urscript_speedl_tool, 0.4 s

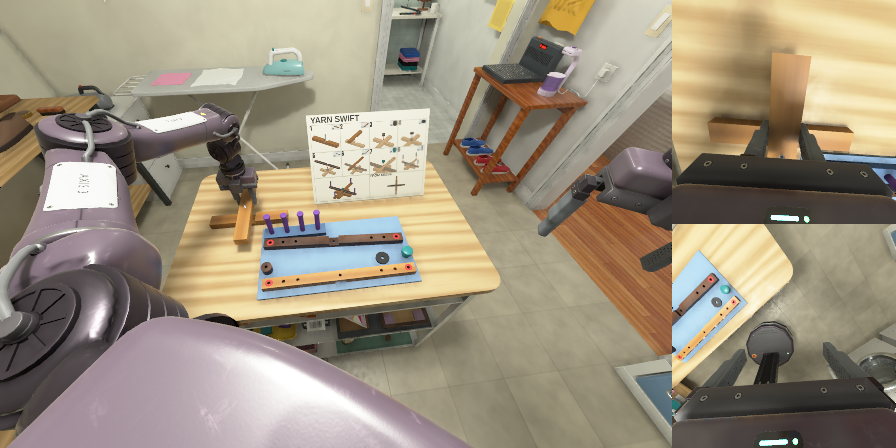R 356 267 184, 0 100 0, 88 0 -47, 110. L -302 575 570, 1 100 1, 99 -1 12, 39. Base. Head 28 51. Camera 642, 0 78 63, 100 0 0

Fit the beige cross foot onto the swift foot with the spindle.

speedl(in_tool([0.000, 0.000, 0.000, 0.00, 0.00, 0.00]), a=5) # right
rq_move(0) # right
speedl(in_tool([0.000, -0.001, 0.071, 0.00, 0.00, 0.00]), a=5) # left
rq_move(187) # left
set_base([0.000, 0.000, 0.000])
set_head([0.00, 0.00])
